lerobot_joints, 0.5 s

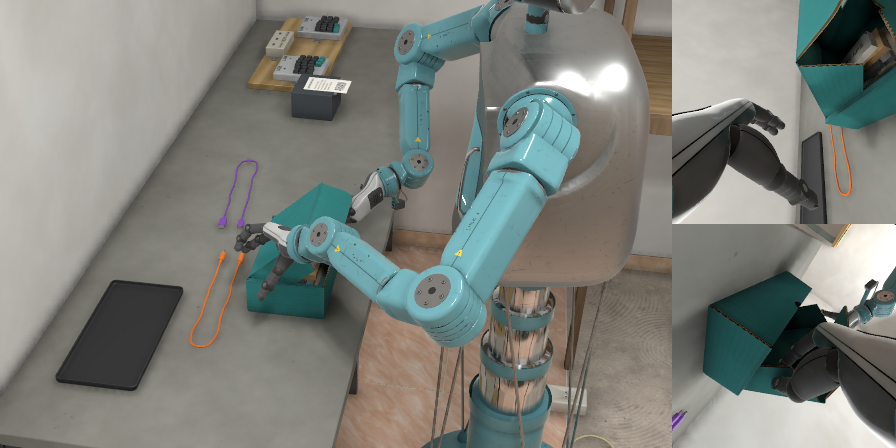R joints 59 44 -123 113 -62 -60 40, 419 -126 927, 98 -7 -20, 7 100 -2, 0, tips 14 40 123, 20 52 123, 5 53 124. L joints 40 53 -63 113 17 -30 8, 506 163 976, 60 3 -80, -42 86 -29, 96, tips 15 8 124, 21 -102 125, 5 -103 125. Torso joints 404. Base. Camera 235 1611 2026, 7 -84 -54, -100 -9 1
{"right_j1.pos": 59.2, "right_j2.pos": 44.2, "right_j3.pos": -122.9, "right_j4.pos": 112.7, "right_j5.pos": -62.5, "right_j6.pos": -60.5, "right_j7.pos": 39.7, "right_grip.pos": 0, "right_thumb_x.pos": 13.9, "right_thumb_y.pos": 39.9, "right_thumb_z.pos": 122.9, "right_index_x.pos": 19.8, "right_index_y.pos": 51.8, "right_index_z.pos": 123.1, "right_middle_x.pos": 4.6, "right_middle_y.pos": 53.3, "right_middle_z.pos": 124.3, "left_j1.pos": 40.2, "left_j2.pos": 52.7, "left_j3.pos": -63.1, "left_j4.pos": 113.0, "left_j5.pos": 17.0, "left_j6.pos": -29.9, "left_j7.pos": 7.6, "left_grip.pos": 100, "left_thumb_x.pos": 15.1, "left_thumb_y.pos": 8.4, "left_thumb_z.pos": 124.1, "left_index_x.pos": 21.0, "left_index_y.pos": -102.2, "left_index_z.pos": 125.2, "left_middle_x.pos": 4.5, "left_middle_y.pos": -102.6, "left_middle_z.pos": 124.8, "t1.pos": 404.5, "forward.pos": 0.0, "left.pos": 0.0, "turn_left.pos": 0.0}

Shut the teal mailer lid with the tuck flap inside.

{"right_j1.pos": 59.1, "right_j2.pos": 44.0, "right_j3.pos": -122.9, "right_j4.pos": 112.5, "right_j5.pos": -62.2, "right_j6.pos": -60.3, "right_j7.pos": 39.8, "right_grip.pos": 0, "right_thumb_x.pos": 14.8, "right_thumb_y.pos": 60.4, "right_thumb_z.pos": 114.5, "right_index_x.pos": 19.8, "right_index_y.pos": 32.9, "right_index_z.pos": 112.2, "right_middle_x.pos": 4.6, "right_middle_y.pos": 52.3, "right_middle_z.pos": 124.3, "left_j1.pos": 55.9, "left_j2.pos": 28.7, "left_j3.pos": -63.6, "left_j4.pos": 107.3, "left_j5.pos": 33.9, "left_j6.pos": -73.1, "left_j7.pos": 23.9, "left_grip.pos": 99, "left_thumb_x.pos": 15.2, "left_thumb_y.pos": 8.5, "left_thumb_z.pos": 124.1, "left_index_x.pos": 21.0, "left_index_y.pos": -101.9, "left_index_z.pos": 124.9, "left_middle_x.pos": 4.6, "left_middle_y.pos": -102.8, "left_middle_z.pos": 124.8, "t1.pos": 405.4, "forward.pos": 0.1, "left.pos": 0.2, "turn_left.pos": 0.0}
